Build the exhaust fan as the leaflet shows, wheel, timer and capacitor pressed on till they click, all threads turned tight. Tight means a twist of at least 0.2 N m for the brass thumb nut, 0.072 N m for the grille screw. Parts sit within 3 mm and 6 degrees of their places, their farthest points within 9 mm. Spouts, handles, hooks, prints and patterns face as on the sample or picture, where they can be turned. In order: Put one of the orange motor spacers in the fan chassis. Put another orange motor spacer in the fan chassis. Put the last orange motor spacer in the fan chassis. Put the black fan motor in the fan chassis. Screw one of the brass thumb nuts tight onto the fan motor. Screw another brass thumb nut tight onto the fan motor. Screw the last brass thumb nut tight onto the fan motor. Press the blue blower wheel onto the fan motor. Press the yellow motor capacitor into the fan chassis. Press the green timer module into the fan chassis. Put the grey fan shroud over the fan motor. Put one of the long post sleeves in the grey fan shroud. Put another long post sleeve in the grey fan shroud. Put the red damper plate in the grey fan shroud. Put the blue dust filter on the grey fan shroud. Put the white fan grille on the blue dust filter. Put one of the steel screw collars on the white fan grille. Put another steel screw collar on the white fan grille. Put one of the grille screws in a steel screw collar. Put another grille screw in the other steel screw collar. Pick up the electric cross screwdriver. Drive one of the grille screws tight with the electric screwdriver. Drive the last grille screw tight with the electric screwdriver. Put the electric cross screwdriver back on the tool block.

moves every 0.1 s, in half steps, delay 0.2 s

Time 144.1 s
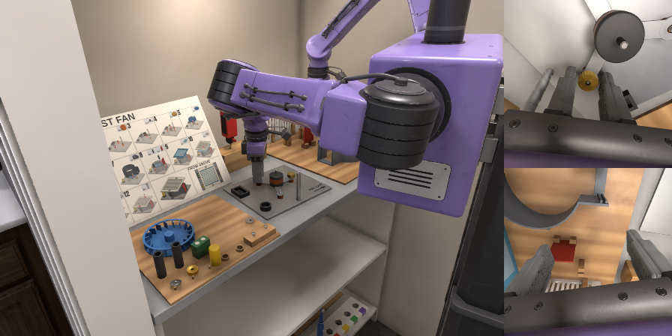C526 R549592533500600500446500416094e602480502 L496625483500600500497500400032e489536406

L498502499500414500500
L498500499500450500500
hold
hold
L501500498500498500468
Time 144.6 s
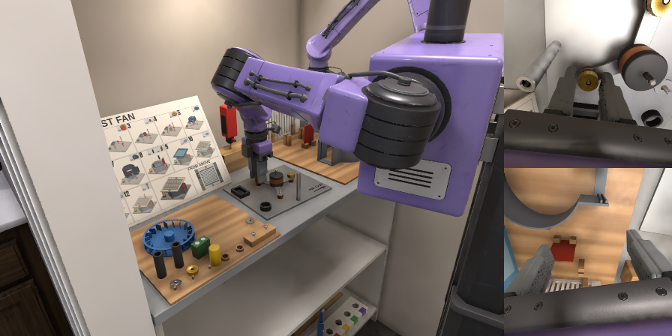C526 R549592533500600500446500416094e602480502 L496625482500600500560500420032e491532408

hold
hold
hold
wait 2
L500500500500544500500
L500500500500590500500e486524488
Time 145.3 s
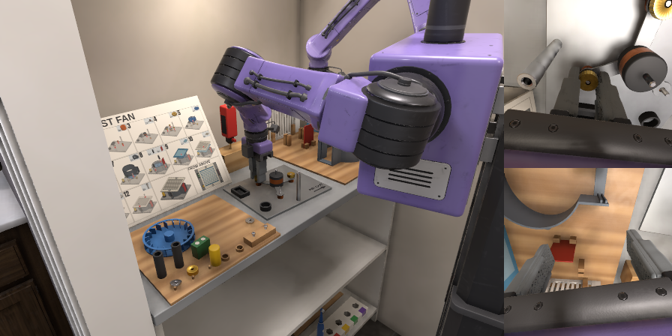C526 R549592534500600500446500416094e602480502 L496625482500600500561500421024e491532408

L500500500500628500500
L500500500501642498500
L500500500501646498500e485534487
L501500498500648500500
Re500502500 L501500498500648500500e488536486
